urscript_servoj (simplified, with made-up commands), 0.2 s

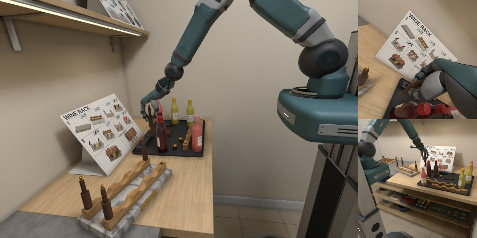R joints 5 39 107 -4 -1, 653 -33 200, 3 -2 -100, 100 -6 3, 14, tips 15 33 124, 21 63 125, 3 63 125. Torso joints 772. Base. Camera 306 652 462, 28 -90 -34, -96 -28 -4
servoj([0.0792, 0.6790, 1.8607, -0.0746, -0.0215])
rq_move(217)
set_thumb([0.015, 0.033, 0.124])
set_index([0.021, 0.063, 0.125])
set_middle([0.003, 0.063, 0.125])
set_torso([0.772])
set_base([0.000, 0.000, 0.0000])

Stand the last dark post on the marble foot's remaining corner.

servoj([0.0039, 0.6138, 1.9843, -0.1330, -0.0238])
rq_move(255)
set_thumb([0.016, 0.044, 0.120])
set_index([0.021, 0.055, 0.123])
set_middle([0.004, 0.058, 0.123])
